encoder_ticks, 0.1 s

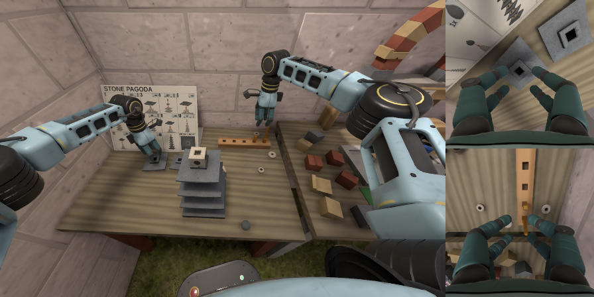R joints 102 38 -103 60 101 -91 36, 595 -300 871, -1 1 -100, 96 -27 -1, 24, tips 18 -20 131, 19 20 131, -19 20 131, -19 -20 131. L joints 92 23 -103 56 -82 81 -111, 606 178 777, 0 0 -100, -80 -60 0, 36, tips 19 26 131, 19 -26 131, -19 -26 131, -19 26 131. Torso joints 553. Base. Camera 132 -19 1253, 66 -16 -74, -23 -97 0
3213,2481,879,2730,3201,1018,2463,24,18,-20,131,19,20,131,-19,20,131,-19,-20,131,3092,2305,879,2683,1116,2967,784,36,19,26,131,19,-26,131,-19,-26,131,-19,26,131,553,0,0,2048

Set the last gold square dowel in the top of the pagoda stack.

3144,2470,877,2680,3178,1081,2425,24,18,-20,131,19,20,131,-19,20,131,-19,-20,131,3092,2305,879,2683,1116,2967,784,36,19,27,131,19,-26,131,-19,-26,131,-19,26,131,553,0,0,2048
